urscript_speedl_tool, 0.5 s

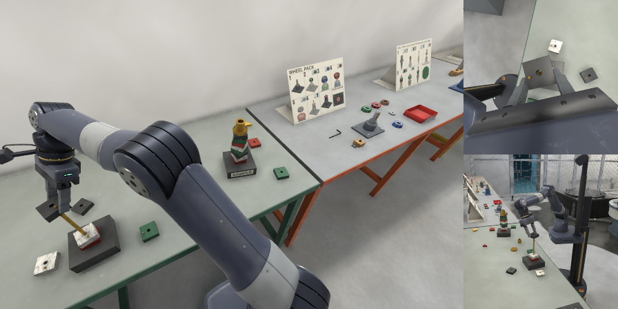R -449 457 285, -24 88 -42, -83 3 55, 54. Base. Camera 705, 0 70 71, 100 0 0

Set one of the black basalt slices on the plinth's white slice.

speedl(in_tool([-0.024, 0.003, 0.043, 0.00, 0.00, 0.00]), a=5)
rq_move(153)
set_base([0.000, 0.000, 0.000])
